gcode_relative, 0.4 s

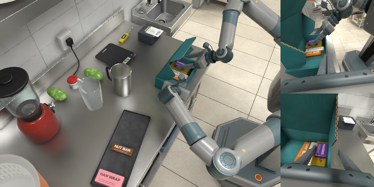R 639 17 44, 80 -8 -59, -11 -99 -1, 95. L 574 209 73, -10 -82 -57, -99 12 0, 3. Base. Camera 459 981 968, 27 -55 -79, -91 -42 -1

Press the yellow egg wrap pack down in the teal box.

T1 G91 G1 X1.6 Y10.8 Z1.3
T2 G91 G1 X0.0 Y0.0 Z0.0 A0.0 B0.0 C0.0 S3.8
